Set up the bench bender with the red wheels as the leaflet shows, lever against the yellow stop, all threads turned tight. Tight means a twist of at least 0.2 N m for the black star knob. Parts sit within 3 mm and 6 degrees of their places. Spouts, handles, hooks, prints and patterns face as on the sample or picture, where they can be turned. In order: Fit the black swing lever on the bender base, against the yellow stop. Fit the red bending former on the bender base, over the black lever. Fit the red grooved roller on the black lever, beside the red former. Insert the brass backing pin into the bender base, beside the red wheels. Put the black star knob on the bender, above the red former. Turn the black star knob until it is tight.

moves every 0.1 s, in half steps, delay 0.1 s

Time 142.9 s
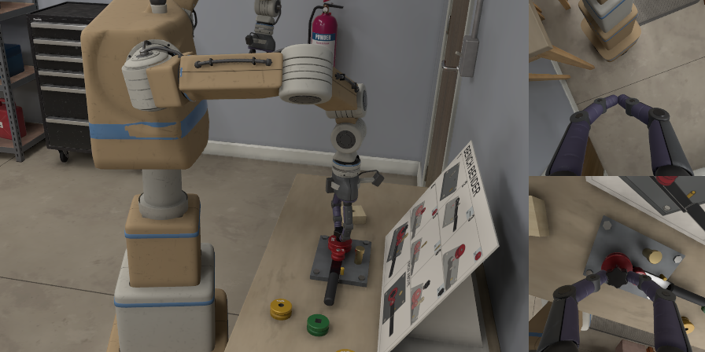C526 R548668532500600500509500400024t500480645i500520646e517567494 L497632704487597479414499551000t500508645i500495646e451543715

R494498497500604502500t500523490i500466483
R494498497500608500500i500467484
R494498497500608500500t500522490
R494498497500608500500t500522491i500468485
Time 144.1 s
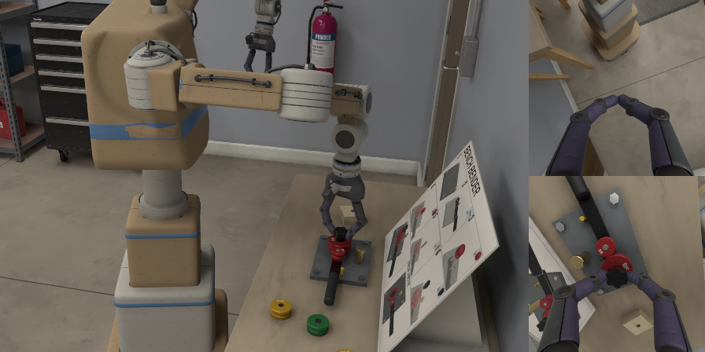C526 R548668532500600500428500569024t500479645i500520646e517575491 L497632704487597479414499551000t500508645i500495646e451543715

R492498497500608500500e507506513
R494500497500606502500e508504519
R492498497500608502500
R492498497500606500500e507506513
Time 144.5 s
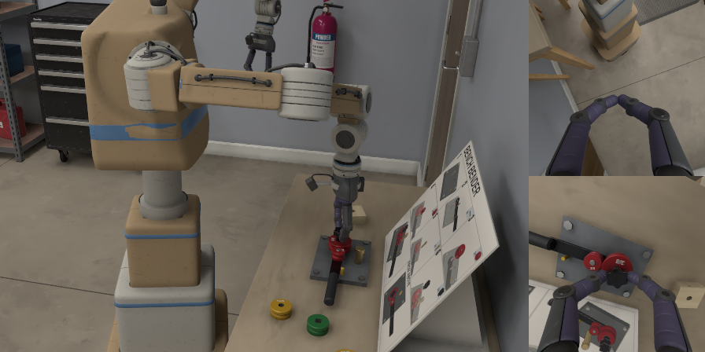C526 R548668532500600500501500600024t500479645i500520646e517575491 L497632704486597479414499551000t500508645i500495646e451543715

R492500497500606500500e504500517
R494498499500610500500e504502519
R494498499500608500500e506508517
R494498499500608500500e504508517
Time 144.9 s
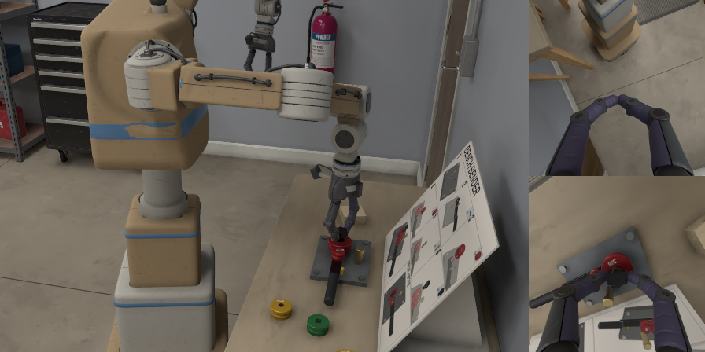C526 R548668531500600500573500568024t500479645i500521646e517575491 L497632704487597479414499551000t500508645i500495646e451542715

R494498497502606500500e505504513
R494498499502604500500t500516494i500477491
R494500499500582500500t500505499i500492498
R494498499500554500500t500499500i500501500
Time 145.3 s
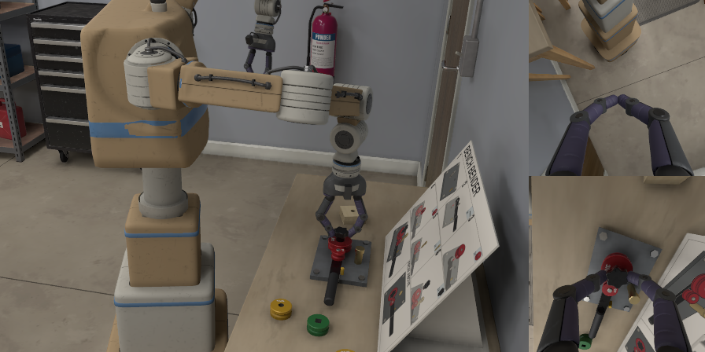C526 R548668531500600500600500498025t500479645i500521646e517576491 L497632704487597479414499551000t500508645i500495646e451542715

R494498497500526500500t500497500i500503500
R494500497500506500500t500495500i500504500
R494500497500480500500t500494500i500505500
R496500498500454500500
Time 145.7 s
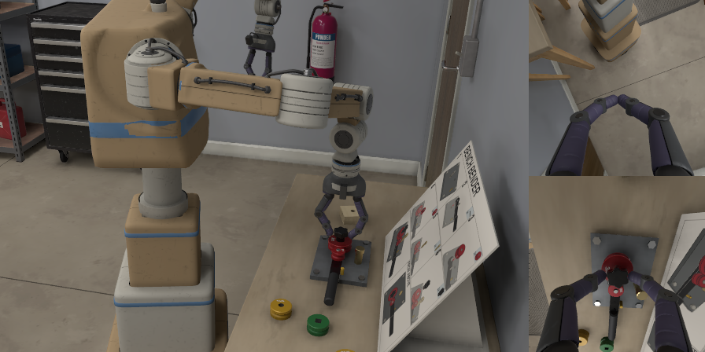C526 R547668531500600500599500484033t500475646i500525647e517577491 L497632704487597479414499551000t500508645i500495646e451542715

R496498498500428500500e505484523
R494498497500406500500
R496498498500398500500
R496498498500396500500
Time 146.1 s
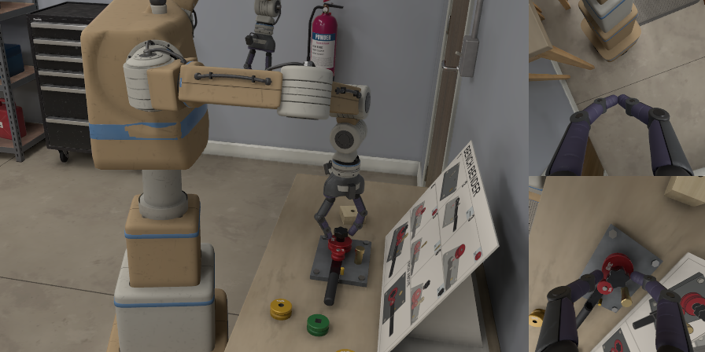C526 R548668532500600500591500542040t500472646i500528647e517574492 L497632704487597479414499551000t500508645i500495646e451543715

R496500498502396500500
R496500498502396500500e505484525
R494500497500394500500
R494498499500394498500
